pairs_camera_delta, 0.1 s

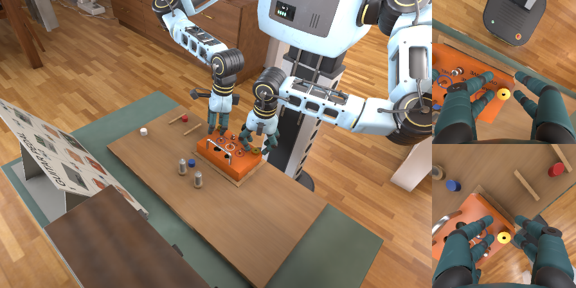R 0 -58 876, -14 70 70, -5 -71 70, 34, tips 19 -25 131, 19 25 131, -19 25 131, -19 -25 131. L 124 2 825, -2 65 76, 96 23 -17, 34, tips 19 25 131, 19 -25 131, -19 -24 131, -19 25 131. Base. Camera 665, 5 -71 -71

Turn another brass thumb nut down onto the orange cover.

R: position x=+1 y=+6 z=-5 rotation rx=+1.4 ry=-18.7 rz=-18.7 grip=-10 thumb thumb_x=+0 thumb_y=+5 thumb_z=+0 index index_x=+0 index_y=-5 index_z=+0 middle middle_x=+0 middle_y=-5 middle_z=+0 ring ring_x=+0 ring_y=+5 ring_z=+0 | L: position x=-8 y=+0 z=+2 rotation rx=+1.4 ry=-19.0 rz=-19.1 grip=-10 thumb thumb_x=+0 thumb_y=-5 thumb_z=+0 index index_x=+0 index_y=+5 index_z=+0 middle middle_x=+0 middle_y=+4 middle_z=+0 ring ring_x=+0 ring_y=-5 ring_z=+0 | base forward=+0 left=+0 turn_left=+0.0
